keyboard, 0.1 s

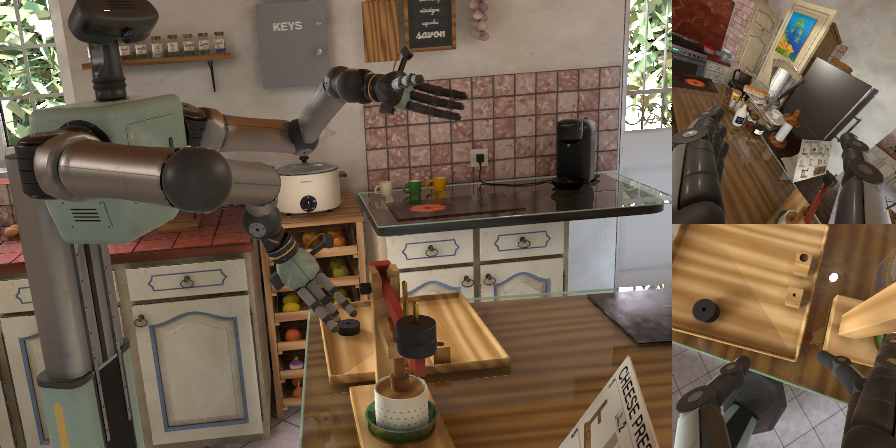R -57 519 1290, 46 87 17, 40 -3 -92, 75, tips 0 -47 144, 23 103 129, 0 45 146, -23 102 129. L 196 111 1376, 70 7 -71, -62 -44 -65, 126, tips 0 76 145, 23 -74 147, 0 -74 147, -23 -74 147. Base. Camera 675, -2 26 97, 100 7 0

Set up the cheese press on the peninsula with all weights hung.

R> d1 f8 w22 q1 z3
